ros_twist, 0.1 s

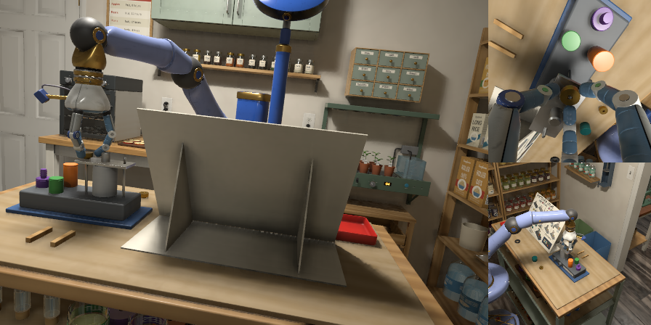R 628 -11 159, -1 0 -100, -93 -37 1, 29, tips 0 -23 147, 20 11 146, -19 11 146. Base. Camera 1144 658 313, -87 -45 -18, -47 88 11

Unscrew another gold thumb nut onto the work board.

twist: {linear: {x: -0.001, y: -0.003, z: -0.008}, angular: {x: 0.00, y: 0.00, z: -0.09}}
gripper: {position: 0.029}
thumb: {thumb_x: 0.000, thumb_y: 0.000, thumb_z: 0.000}
index: {index_x: 0.000, index_y: 0.000, index_z: 0.000}
middle: {middle_x: 0.000, middle_y: 0.000, middle_z: 0.000}
cmd_vel: {linear: {x: 0.000, y: 0.000}, angular: {z: 0.00}}
